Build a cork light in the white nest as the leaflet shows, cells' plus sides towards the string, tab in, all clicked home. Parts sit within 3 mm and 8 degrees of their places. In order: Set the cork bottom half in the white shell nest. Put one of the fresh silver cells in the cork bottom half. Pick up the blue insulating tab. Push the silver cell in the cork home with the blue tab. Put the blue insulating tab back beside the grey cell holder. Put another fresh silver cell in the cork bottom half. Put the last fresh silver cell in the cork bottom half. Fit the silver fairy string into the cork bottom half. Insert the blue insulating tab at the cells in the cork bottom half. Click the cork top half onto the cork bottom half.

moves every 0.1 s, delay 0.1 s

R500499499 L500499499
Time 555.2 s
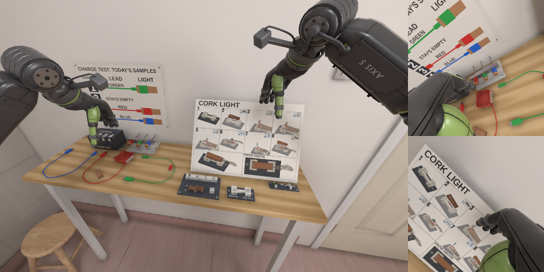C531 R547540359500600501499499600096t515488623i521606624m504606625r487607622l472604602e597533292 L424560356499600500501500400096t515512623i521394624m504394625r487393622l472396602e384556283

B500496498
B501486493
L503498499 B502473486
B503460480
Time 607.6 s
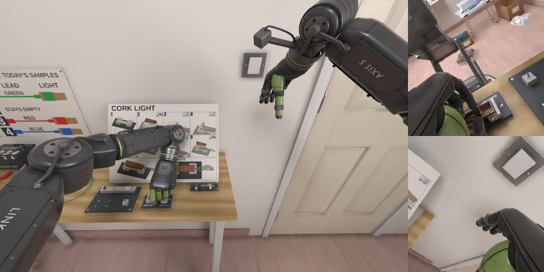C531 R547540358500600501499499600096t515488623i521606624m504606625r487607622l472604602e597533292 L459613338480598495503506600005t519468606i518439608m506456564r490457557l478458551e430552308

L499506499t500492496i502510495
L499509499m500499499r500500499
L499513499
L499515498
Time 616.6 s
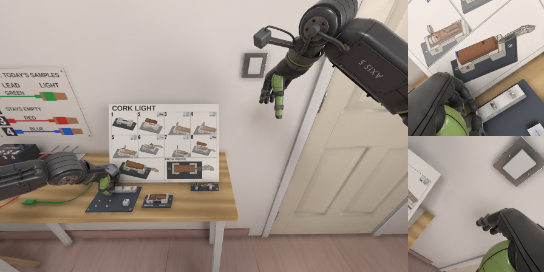C531 R547540359500600501499499600096t515488623i521606624m504606625r487607622l472604602e597533292 L417614349500600500500500400001t517465606i518443607m507456568r490459561l479460555e372547264

L500495499
L501493499
L503491498
L509488497
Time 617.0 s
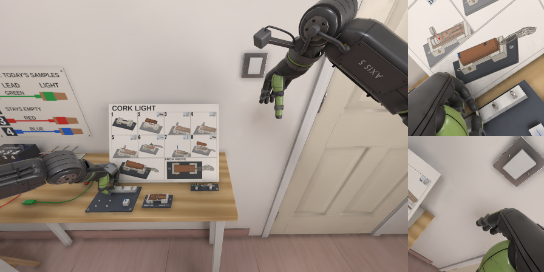C531 R547540359500600501499499600096t515488623i521606624m504606625r487607622l472604602e597533292 L417612349500600500501500400001t517465606i518443607m507456568r490459561l479460555e372547263

L520486494
L535487490
L545490487499501500500e513487520
L550494486
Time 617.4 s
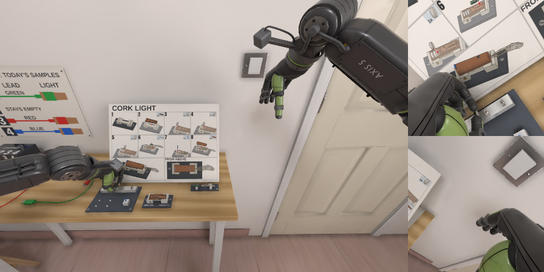C531 R547540359500600501499499600096t515488623i521606624m504606625r487607622l472604602e597533292 L430607345500600500500500400001t517465606i518443607m507456568r490459561l479460555e375543268

L549498486
L545503487
L537506489
L525507492500500500500
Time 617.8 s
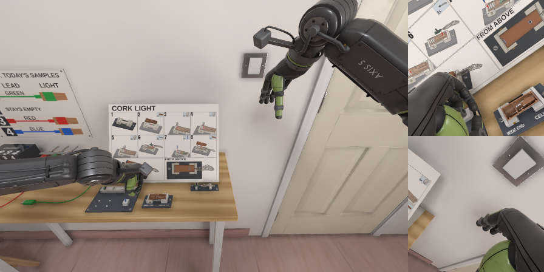C531 R547540359500600501499499600096t515488623i521606624m504606625r487607622l472604602e597533292 L448608340500600500500500400001t517465606i518443607m507456568r490459561l479460555e382541279

L513507495
L505504498
L501502499
hold
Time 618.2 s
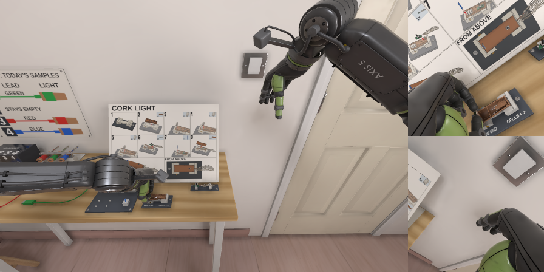C531 R547540359500600501499499600096t515488623i521606624m504606625r487607622l472604602e597533292 L453611339500600500500500400001t517465606i518443607m507456568r490459561l479460555e385542282

hold
hold
L500500499501496493500
L499501499502492487500e489507489
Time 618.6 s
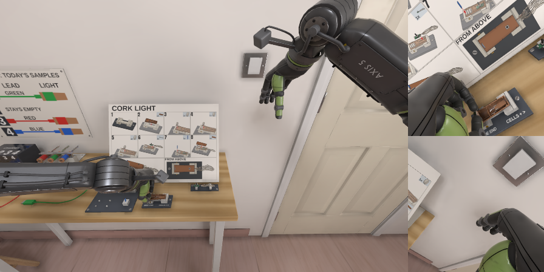C531 R547540359500600501499499600096t515488623i521606624m504606625r487607622l472604602e597533292 L453611339504600500502500400001t517465606i518443607m507456568r490459561l479460555e384543281

L499502498501494490500
L500502499
L500502499
L500501499
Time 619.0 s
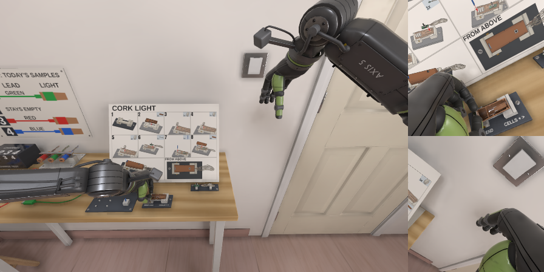C531 R547540359500600501499499600096t515488623i521606624m504606625r487607622l472604602e597533292 L453612339513599501507501400001t517465606i518443607m507456568r490459561l479460555e382544279

L499501499
L500501499
hold
L500500500t500498499i500501500
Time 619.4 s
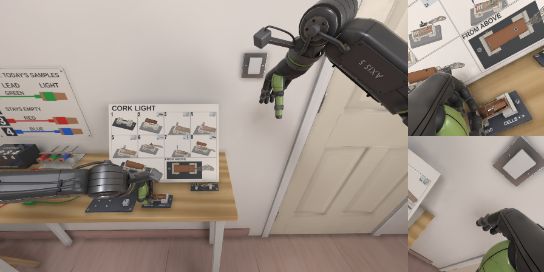C531 R547540359500600501499499600096t515488623i521606624m504606625r487607622l472604602e597533292 L453613339512599501507501400001t517465606i518443607m507456568r490459561l479460555e382544279

Lt500499500
Lt500501500i500499500
Lt500503500i500498499
hold
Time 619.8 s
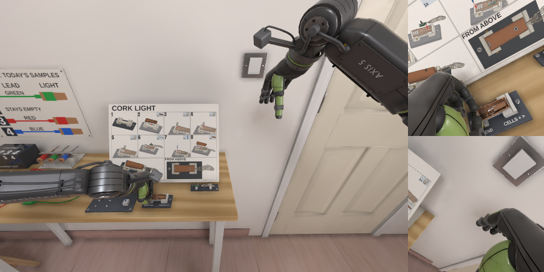C531 R547540359500600501499499600096t515488623i521606624m504606625r487607622l472604602e597533292 L453613339512599501507501400002t517466606i518441607m507456568r490459561l479460555e382544279

Lt500501500i500498500m500500502r500500502l500500502
Lm500501503l500501502
Li499499501m500501505r500501503l500501503
Lr500500502
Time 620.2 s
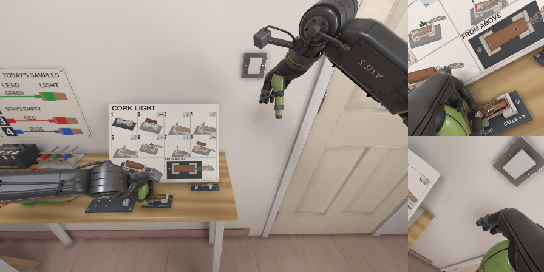C531 R547540359500600501499499600096t515488623i521606624m504606625r487607622l472604602e597533292 L453613339512599501507501400003t517466606i518440608m507457572r490460564l479461558e382544279

Lt500501500r500500502l500500502
Li500499500m500499501r500500502
L500499499501500499500
L500498499501501495500
L500498498500503491500
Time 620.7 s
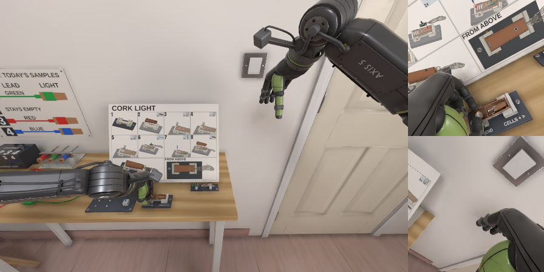C531 R547540359500600501499499600096t515488623i521606624m504606625r487607622l472604602e597533292 L453613339514599502507501400005t517467606i518439608m507456574r490460566l478461559e381545278

L499499498500504489500
L499499499501504489500
L499500500501503493500
L500500500500501497500
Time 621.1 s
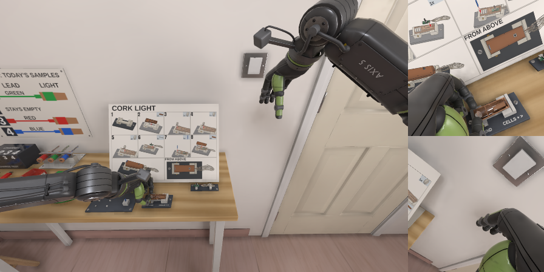C531 R547540359500600501499499600096t515488623i521606624m504606625r487607622l472604602e597533292 L453613339529596501501501400005t517467606i518438608m507456574r490460566l478461559e376548272

Lm500500501
hold
hold
L501499498
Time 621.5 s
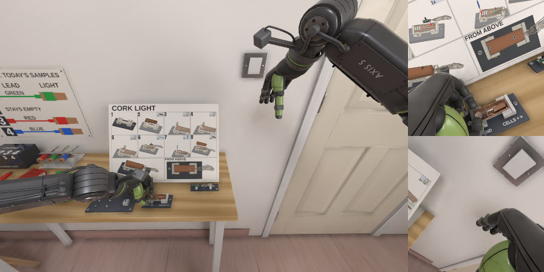C531 R547540359500600501499499600096t515488623i521606624m504606625r487607622l472604602e597533292 L453613339530595501501500400005t517467606i518438608m507456574r490460566l478461559e376549272

Lt500496500i500505500
hold
hold
Lt500498500i500505500
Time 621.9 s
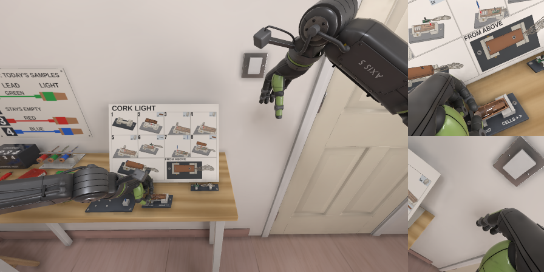C531 R547540359500600501499499600096t515488623i521606624m504606625r487607622l472604602e597533292 L453613338530595501501500400000t517464606i518443608m507456574r490460566l478461559e376549272

Li500505500
Lt500503500i500501499
Lt501500499i501501498m500500498r500500498l501500499
Lt500499499i500502498m500500497r500500497l501500498
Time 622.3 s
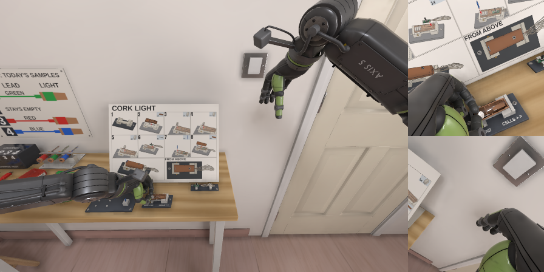C531 R547540359500600501499499600096t515488623i521606624m504606625r487607622l472604602e597533292 L453613338530595501501500400000t517465606i519445607m507456574r490460566l479461559e376549272

Ll501500497
Li500502500m500500497r500500497
Lt500496501i500502501m499500502r500500503l500500502
hold
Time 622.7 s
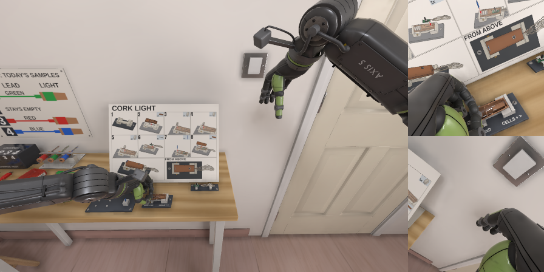C531 R547540359500600501499499600096t515488623i521606624m504606625r487607622l472604602e597533292 L453613338530595501501500400000t517462605i519447607m507456571r491460563l479461557e376549272

L501497499
L501496499t500496500
L501495500t500499499i500502499r500500499
L500494500t500498499i500503499m500500498r500500497l500500498
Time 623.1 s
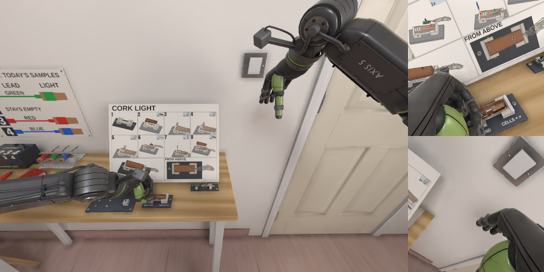C531 R547540359500600501499499600096t515488623i521606624m504606625r487607622l472604602e597533292 L454612338530595501501500400000t517459607i519447608m506457573r490460566l479461559e376548272

L500494499m500500497
L500495499i501503499m500500497r500500497l500500497
Lm500500497r499500498
Lt501498499r499499498l500499498
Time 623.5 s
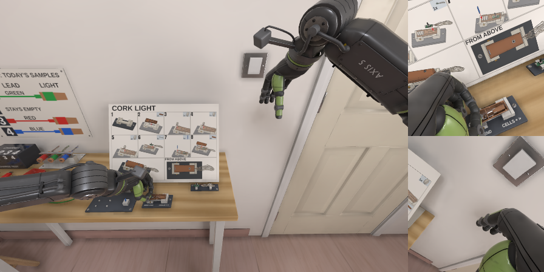C531 R547540359500600501499499600096t515488623i521606624m504606625r487607622l472604602e597533292 L454611339530595501501500400000t517460606i520448608m506457569r490460562l479460556e376548272

hold
Lr500499499
hold
L501497499t500501499i499498499m500500501r500500501l501501501
L501495499t500508500i498491500m500500504r500500502l500500502
Lt500512501i498486500m500500505r500502503l500500503
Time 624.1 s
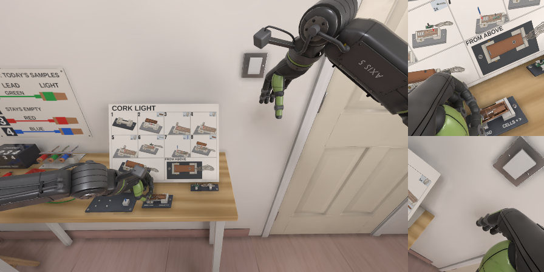C531 R547540359500600501499499600096t515488623i521606624m504606625r487607622l472604602e597533292 L454610339530595501501500400000t518464606i519444608m506457571r490459563l478460557e376547272

L500497499t500512501r500501503l500500502
Lt500507501i499493500m500500502r500500502
Lt500503500r500500502l500500501
Lr500499501l500501501
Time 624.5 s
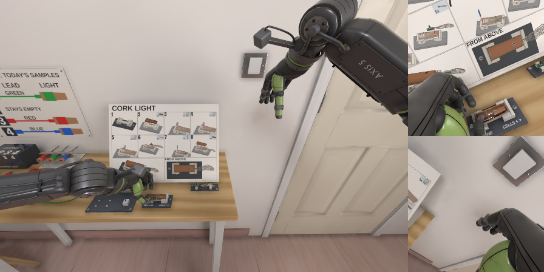C531 R547540359500600501499499600096t515488623i521606624m504606625r487607622l472604602e597533292 L454609339530595501501500400012t518473606i517434608m506457574r490460566l478461559e376547272

Lt500500499r500500501
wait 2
L500497499
L500494499500501501500t500495500i501505500
L501493499501507502500
L501492500502514503500
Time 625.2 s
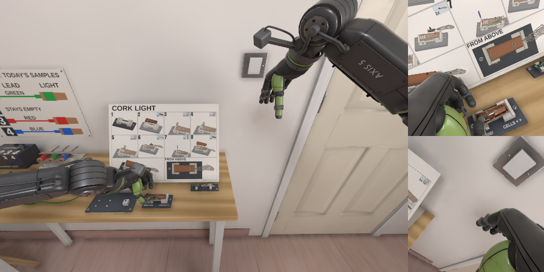C531 R547540359500600501499499600096t515488623i521606624m504606625r487607622l472604602e597533292 L454608338528596500497501400007t518470606i518437608m506457574r490460566l478461559e376546272

L498489499503523504500i500502500e497492493
L495486499504529505500t500502499i500501499l501500500e496491491
L488485498505531505500t500501499i500503499m500500498r500499498l501500498e494496488
L482486497506530504500t500501500i500501500m500499500r500499500l501500500
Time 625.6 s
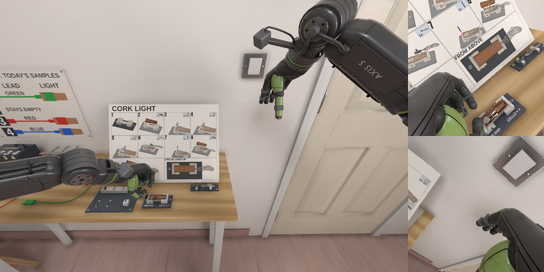C531 R547540359500600501499499600096t515488623i521606624m504606625r487607622l472604602e597533292 L450603338519598494455504411006t518469605i518440607m506457573r490460565l479461558e374544268

L476490496507530503500t500499500i500502500m500500499r500500498l500500499
L472496495507531503500t500500501i500499501m500500501r500500501l500500501e490519485
L472503494507531503500t500498500i500499500m500500501l500500501
L476508495507532502500
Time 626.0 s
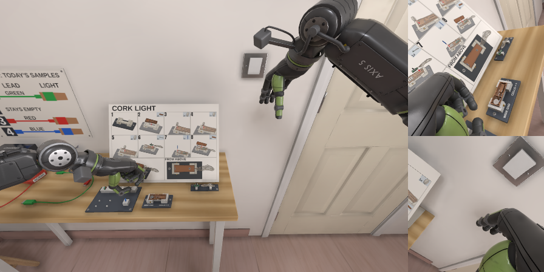C531 R547540359500600501499499600096t515488623i521606624m504606625r487607622l472604602e597533292 L438602336513599496421509440005t518468606i518439608m506457574r490460566l479461559e371550262

L484510496508534501500
L491510497508534501500
L496508498507530500500
L498505499506523499500
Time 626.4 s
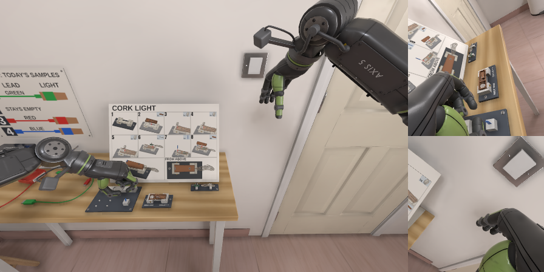C531 R547540359500600501499499600096t515488623i521606624m504606625r487607622l472604602e597533292 L434606336513599500403512478004t518467606i518439608m506456574r490460566l479461559e372555266

L500503499504515500500
L500501499
hold
L500500499500500500500
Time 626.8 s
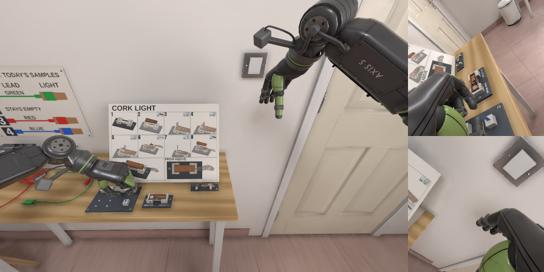C531 R547540359500600501499499600096t515488623i521606624m504606625r487607622l472604602e597533292 L434607336513599501401513491004t518467606i518439608m506456574r490460566l479461559e373556268

hold
L501499499
hold
L501501499
L502507498e501498501
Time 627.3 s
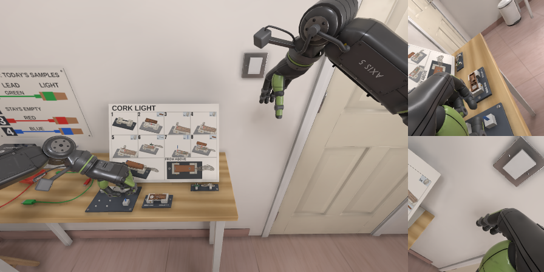C531 R547540359500600501499499600096t515488623i521606624m504606625r487607622l472604602e597533292 L434608336513599501401513491004t518467606i518439608m506456574r490460566l479461559e373556268

L503511497
L502510498
L501508499
L500505500
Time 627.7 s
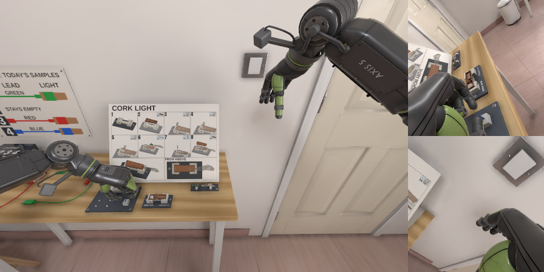C531 R547540359500600501499499600096t515488623i521606624m504606625r487607622l472604602e597533292 L435612335513599501401513491004t518467606i518439608m506456574r490460566l479461559e373557268

L500503499
hold
hold
Lt500496500i500505500
